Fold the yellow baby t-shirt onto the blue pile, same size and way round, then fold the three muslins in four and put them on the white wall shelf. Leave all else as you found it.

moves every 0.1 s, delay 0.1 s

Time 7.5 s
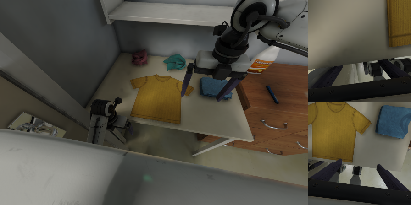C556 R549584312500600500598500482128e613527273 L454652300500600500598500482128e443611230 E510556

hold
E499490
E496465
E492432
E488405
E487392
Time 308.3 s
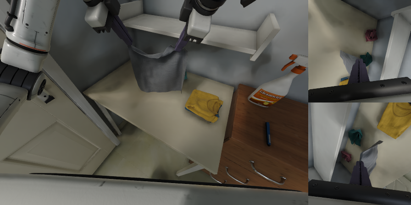C552 R527548356488582556483554418003e600500280 L478547367529583548518446582001e416544301 E503552

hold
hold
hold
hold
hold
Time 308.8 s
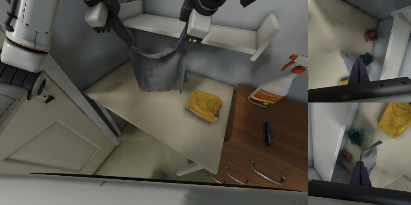C552 R527548356488582556483554417003e600500280 L478547367529583548518446582001e416544301 E503552

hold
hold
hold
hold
R500500492499500501500 L497498492499499501500e493493498
R500501483498500501500 L494497483497499501500e487489496
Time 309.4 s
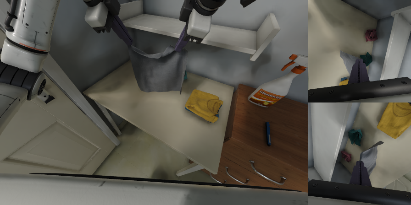C552 R527548356488582556483554418003e600500280 L478547367529583548518446582001e416544301 E503552

R500501479498500501500 L493497480497500501500e486491495
R499502479497500501500 L493499480497500501500e485491494
R500502479496500501500 L493500480496500501500e484489493
R499502478496500500500 L493501478496500501500e485488493
R498503476496500500500 L493500476496500501500e483489492
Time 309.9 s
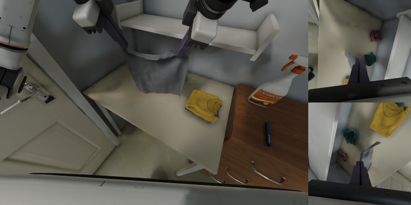C552 R527549345486584552482549415003e604499277 L474547357527586544518451585001e408539298 E503552

R498505473496500501500 L492502474495500501500e483487490
R498506470495500501500 L492503471495500501500e481487488
R497509469495500501500 L493505470495500501500e481488487
R497511474495500501500 L493508475494500501500e484489488
R498514482494500501500 L495512483494500501500e491496493
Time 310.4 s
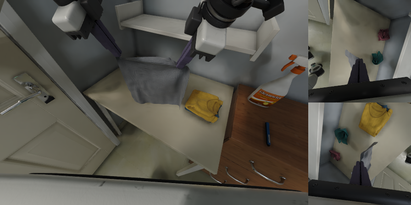C552 R525552330484588545481542411003e607498274 L470548342525589537519458589001e398532292 E503552

R500520496495500501500 L498518496495500500500
R502527507497500500500 L501526508496500500500
R504530515498500500500 L502529517497500501500
R505528519498500500500 L504528521
R505524522 L504525524
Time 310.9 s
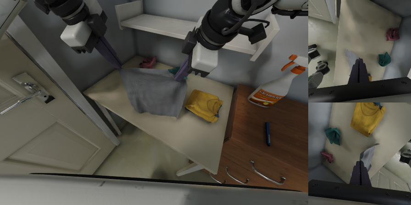C552 R526564329483591539480536409003e608503276 L469559341524592530519465592001e396535291 E503552

R505522525501500500500e498510507 L505522527502500500500
R506519528502500500500 L506520529
R507517530503500500500 L506518530502500499500
R507515531503500500500 L506515531503500499500
R506513531503500499500 L506513532504499500500
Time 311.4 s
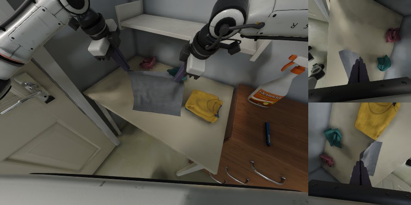C552 R529577343484590540480537409003e606510281 L472572356524592531520464591001e401540294 E503552

R507510531504500499500 L506511532504499499500
R507509531504500499500 L507509533504500499500
R507508530504500499500 L506508532505500499500
R506508528504500499500 L506509529505500499500
R505510524504501500500e494505505 L505510525504500500500
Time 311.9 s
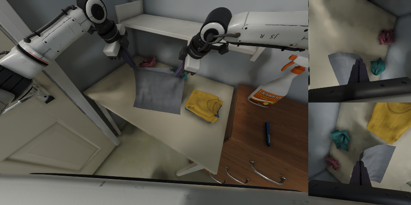C552 R533583361485588545481542411003e603516285 L476578374525590536519458589001e410543299 E503552

R505511521504501500500 L504511522504499500500
R504513519504500499500 L503513519504499499500
R503515516503500499500 L503515517503500499500
R503516514503500500500 L503516516503500499500
R503517513503500500500 L503517514503500499500
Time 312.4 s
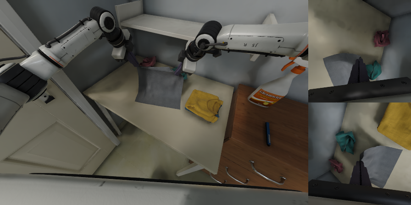C552 R535589372486585550482548414003e600520288 L478585386526587542518453586001e416546301 E503552

R503518512503500499500 L502517512503500500500
R502518511502500499500 L502517511503500500500
R503518510502500500500 L502519510503500500500
R502517508503500500500 L501518509
R501511504 L501511505501499499500
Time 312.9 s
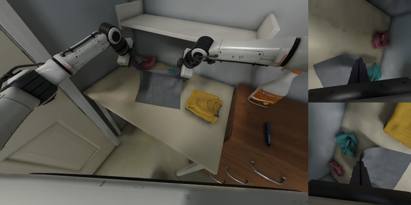C552 R537599379486583554482552416003e598526291 L480595393527585546518448584001e419551301 E503552

hold
R500500500 L499499500501500500500
hold
hold
hold
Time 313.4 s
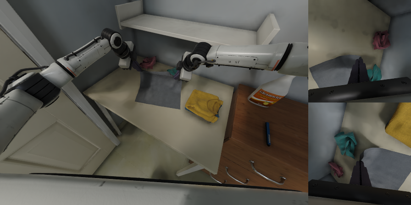C552 R537602380487582556482553417003e597528291 L480598394528584547518447583001e419553301 E503552

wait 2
R501504497 L499504495
R500507493500500499500 L498508490
R500508491 L498510488501500500500
R500506490 L498508487
R499505487500501499500 L497506484e484503492
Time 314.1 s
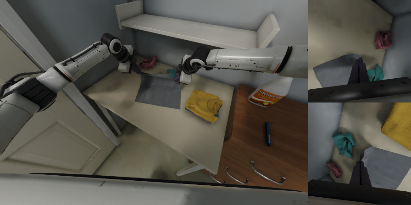C552 R537605377487582556483553417003e598528291 L480601390528583548518446583001e416555299 E503552

R499503484 L496504481501500500500
R498502481 L495504478
R498503479501501499500e506495496 L496505477
R498505479 L496506478501500500500
R498507480501500499500 L496509477
